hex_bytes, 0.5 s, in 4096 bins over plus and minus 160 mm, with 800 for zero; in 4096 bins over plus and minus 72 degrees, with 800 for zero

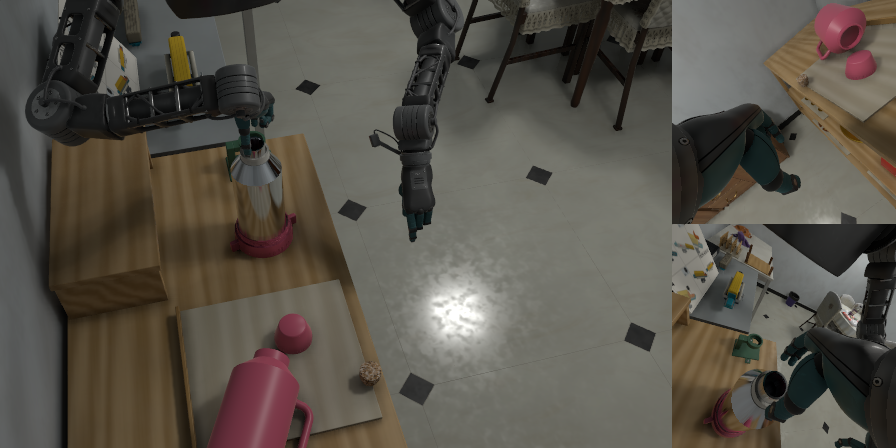R -166 946 1061, -1 100 -1, 18 1 98, 73, tips 15 3 125, 24 91 126, 7 90 126, -10 40 66. L 160 1136 989, 0 100 0, -12 0 99, 38, tips 15 -10 124, 15 -83 125, 6 -44 74, -10 -41 66. Base. Camera 1263, 0 75 66, 100 0 0

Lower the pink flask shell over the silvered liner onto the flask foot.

7FD8077328008008003CE8008008008008008008008008008008008008008008008008008009B1800800800800800800800800800800800800800800800
